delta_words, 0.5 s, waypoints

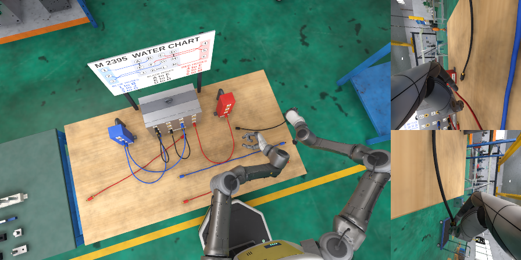R 601 1307 438, 52 64 56, -73 0 68, 2, tips 16 38 135, 17 63 136, 7 48 68, -11 47 60. L 289 1286 257, -77 64 4, -6 0 -100, 14, tips 15 -29 134, 16 -72 135, 6 -46 80, -11 -44 71. Base. Camera 1350, 1 97 24, 100 -1 0

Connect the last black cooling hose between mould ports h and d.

R right 0 close 2t506523491i504478491m500500500r500500500 L left 14 up 6 away 86 cw 2 close 1t500500500i500500500m500500500r500500500
